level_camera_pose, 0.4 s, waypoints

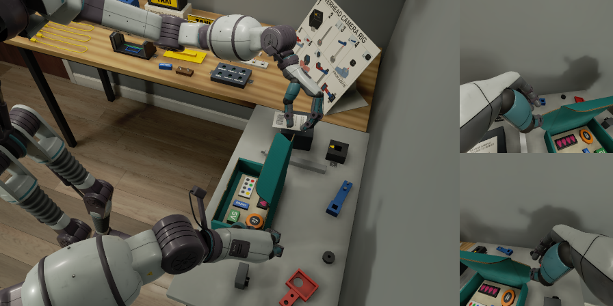R 70 792 398, 24 79 57, 93 -2 -36, 21, tips 22 37 153, 30 78 154, 6 79 154. L 202 790 754, -20 79 -58, -94 1 35, 20, tips 21 -38 153, 30 -79 155, 5 -78 155. Base. Camera 1008, 0 78 63, 100 0 0
R518698349524579557593498464021t500500500i500500500m500500500 L550697438480579442406501535020t500500500i500500500m500500500 B500500500

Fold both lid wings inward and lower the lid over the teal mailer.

R521703357523579557594498465015t500504500i500498501m500496500 L548703430480579441406501533012t500495500i500506500m500505500
